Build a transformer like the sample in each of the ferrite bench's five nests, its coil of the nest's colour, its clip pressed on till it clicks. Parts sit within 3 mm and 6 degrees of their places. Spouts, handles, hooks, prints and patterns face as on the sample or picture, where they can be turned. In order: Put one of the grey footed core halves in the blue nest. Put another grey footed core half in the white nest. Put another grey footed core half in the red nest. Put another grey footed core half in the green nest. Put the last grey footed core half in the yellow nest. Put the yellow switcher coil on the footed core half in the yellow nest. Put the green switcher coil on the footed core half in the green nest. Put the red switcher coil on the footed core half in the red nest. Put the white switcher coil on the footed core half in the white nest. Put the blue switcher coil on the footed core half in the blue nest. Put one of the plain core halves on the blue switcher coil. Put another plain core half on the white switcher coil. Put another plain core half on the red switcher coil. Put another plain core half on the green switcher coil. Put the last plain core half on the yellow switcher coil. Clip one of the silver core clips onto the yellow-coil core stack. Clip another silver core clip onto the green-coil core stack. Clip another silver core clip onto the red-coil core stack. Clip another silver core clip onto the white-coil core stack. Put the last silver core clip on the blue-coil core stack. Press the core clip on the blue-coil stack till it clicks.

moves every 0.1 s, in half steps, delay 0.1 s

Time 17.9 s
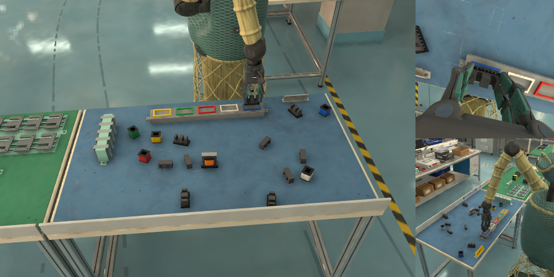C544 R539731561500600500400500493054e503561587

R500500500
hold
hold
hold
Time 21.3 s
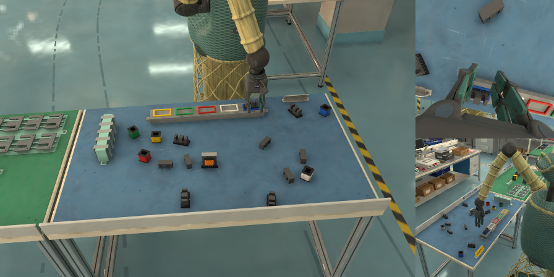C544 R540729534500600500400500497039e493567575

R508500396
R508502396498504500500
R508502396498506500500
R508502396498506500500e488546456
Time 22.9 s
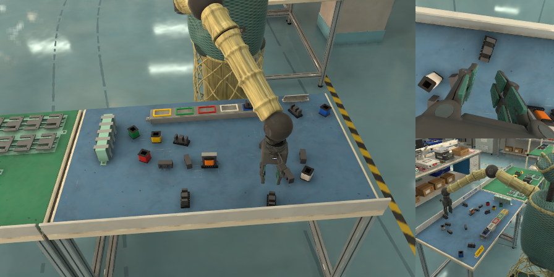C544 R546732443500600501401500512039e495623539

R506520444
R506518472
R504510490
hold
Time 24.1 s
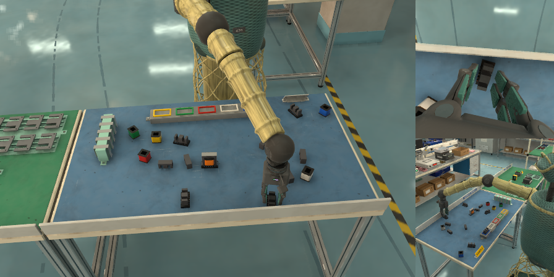C544 R547742435501600500401501515039e498638536

R500510502
R500506502
R500500500
R500500500500500500461
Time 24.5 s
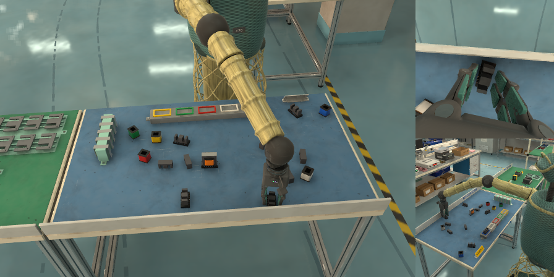C544 R547744436501600500401501515039e498639536

hold
hold
hold
R502496500
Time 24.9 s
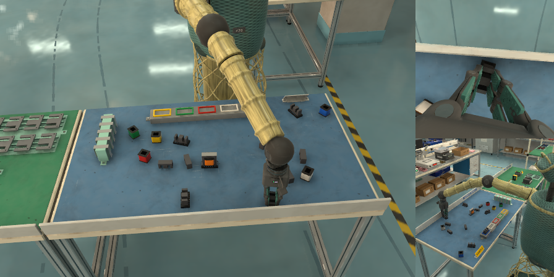C544 R546744435501600500401501515021e498639536

R500482502
R498464510500502500500e486464504
R490450534500508500500
R482444562500514500500
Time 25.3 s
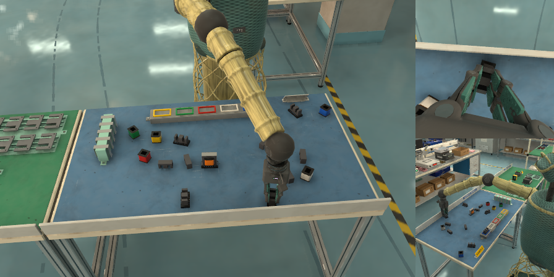C544 R546738439501600500402501518021e495630537

R478454584500522500500
R474470596500530502500
R472486600502534500500
R472490600502536500500e486414540
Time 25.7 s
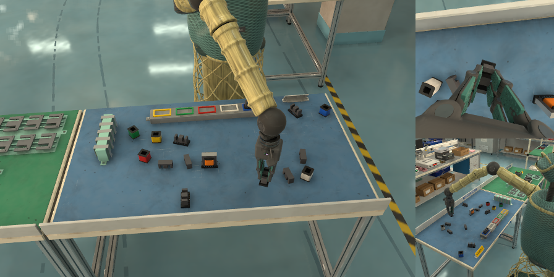C544 R540730461501600499409501541021e491605546

R472492602504536500500
R472494604502534500500
R474494602502534500500
R474494602502536500500
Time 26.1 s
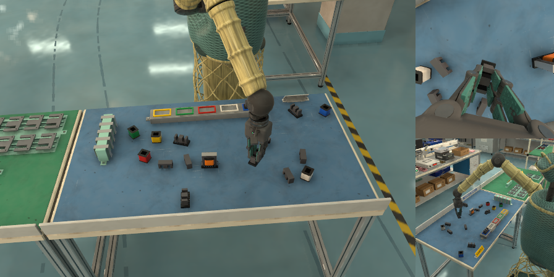C544 R534729481501600499420501561021e491587556

R472494602502536500500
R472494602502534502500
R474494602502534500500e514448550
R474494600502534500500e510452550
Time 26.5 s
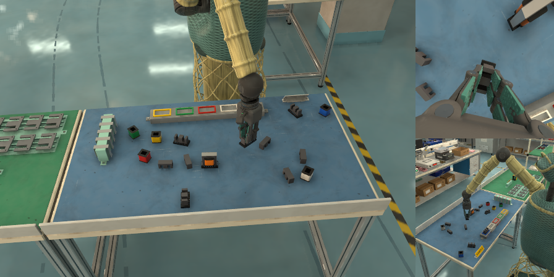C544 R528728503501600499439501580021e494574568

R472496600502534500500e514456552
R474496602502534500500e518458552
R476494602502534500500e516460552
R474494602502534500500e516462552
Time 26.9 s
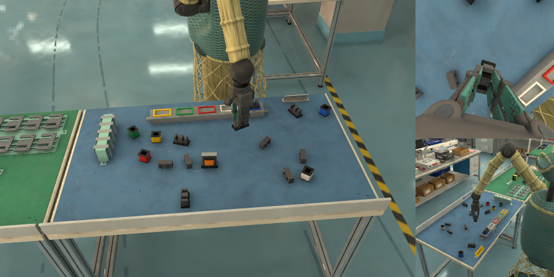C544 R523727526501600499462501593021e498564580

R472494602502534500500e514464552
R472494600502534500500e512468550
R474498600502530500500e510472544
R476504594502524500500e506480534
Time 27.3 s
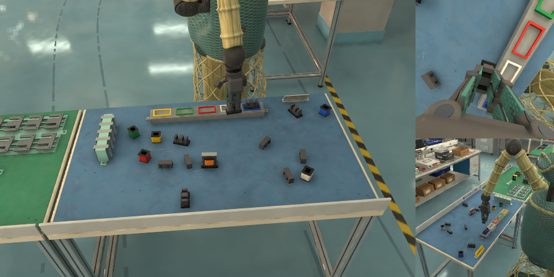C544 R516726548501600499486501599021e500557591

R482512570502514502500e504492516
R490518542e504504498
R496512518e504504494
R500504504500500500500e500502496
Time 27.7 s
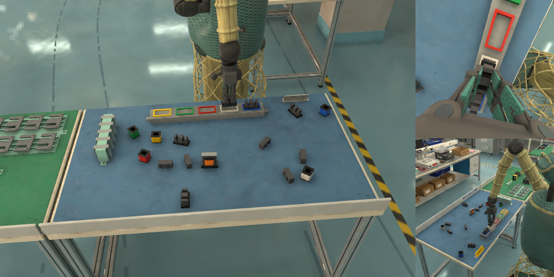C544 R514729559500600500493500600021e501556593

R500500500e500500498
hold
hold
R502510502
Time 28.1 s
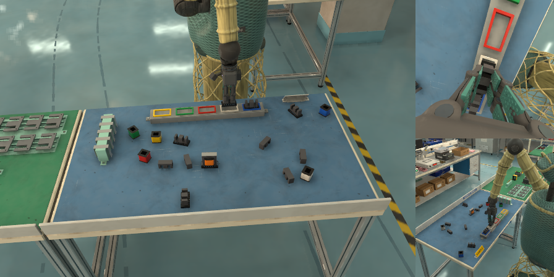C544 R514729559500600500493500600021e501556592

R502518502
R502518502
R500510500
R500508500
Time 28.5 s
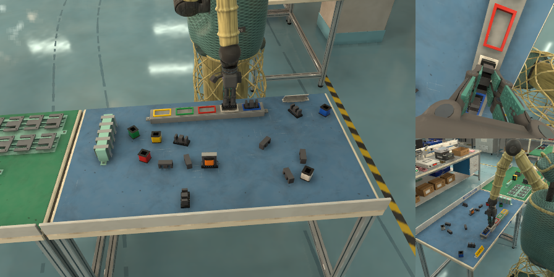C544 R514733559500600500493500600021e503559589

R500508500
R500510500
R500508500
R500506502
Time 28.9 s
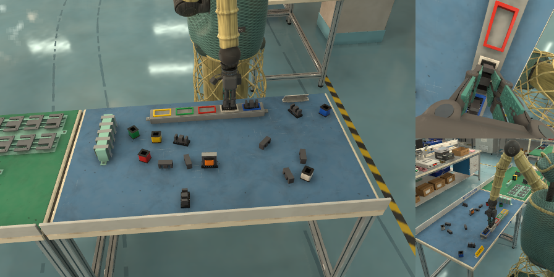C544 R514735559500600500493500600021e504561587

R500504502
R502504500
hold
hold
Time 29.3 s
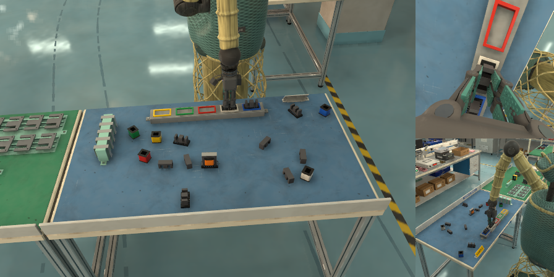C544 R514736559500600500493500600021e504561587

R500502500
R500502500500500500514
hold
hold
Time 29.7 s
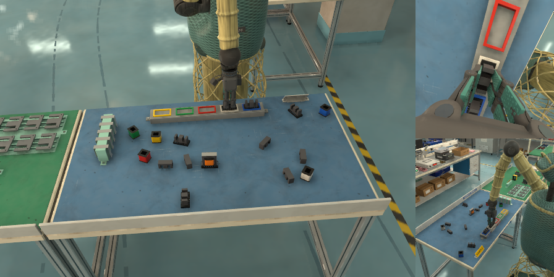C544 R514736559500600500493500600035e504561586

hold
R500496502
R500484500
R500472500
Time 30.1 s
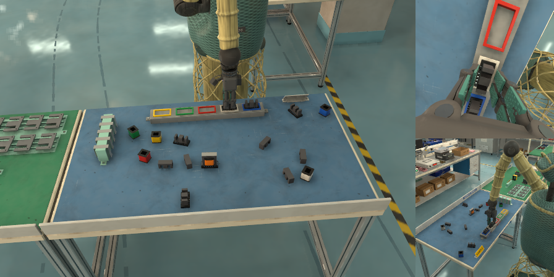C544 R514735559500600500493500600035e503560588

R500478502e480484516
Re476494498
Re476500490
Re476500488
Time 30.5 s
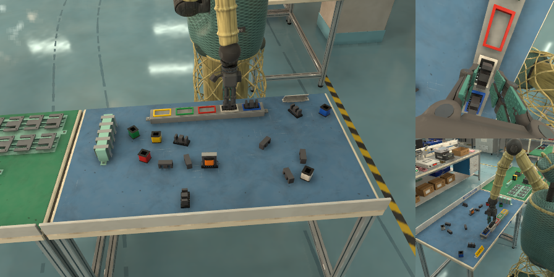C544 R514732559500600500493500600035e499558589

Re476500488
Re476500488
Re474502490
R502498500500500500538e476500492
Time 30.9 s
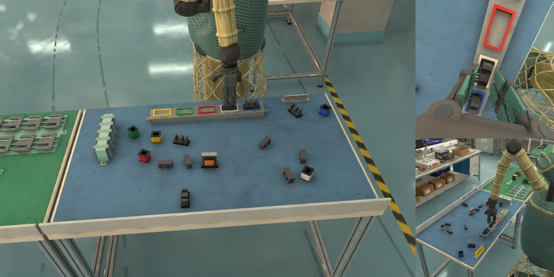C544 R514732559500600500493500600035e494559586

R518480500e482490506
R538464500500496500500e490480522
R568468498500490500500
R592482498500484500500
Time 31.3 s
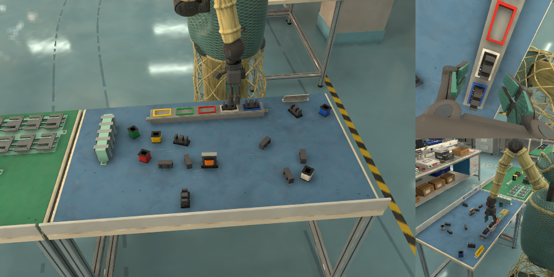C544 R522726559500600500489500599073e493556589

R602496496500480500500e540514496
R604504496500480498500e538520486
R602504496500482498500e542522486
R602506498500482498500
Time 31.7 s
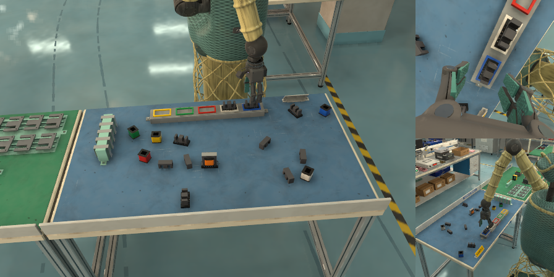C544 R545726558500600500475500597073e503560588

R604506498500480498500
R604506498500480500500
R602506496500480500500e546532488
R600510498500482498500e538536480
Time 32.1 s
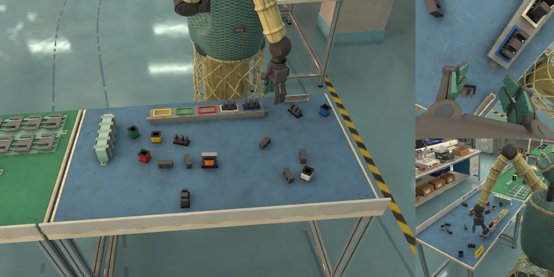C544 R568727558499600500460500592073e515566587

R598518498500482498500e534544466
R592526498500484498500e536548464
R566534498500490498500e528546468
R532534498500496498500e514538470
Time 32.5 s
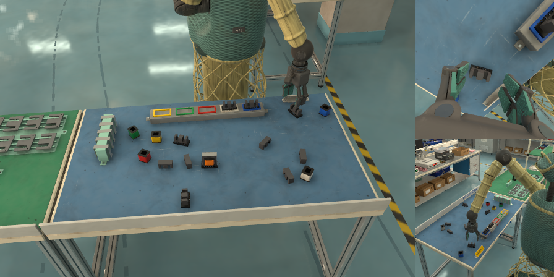C544 R587734557500600500450500587073e522576580

R512520500500498498500e502522480
Re498506492
hold
hold
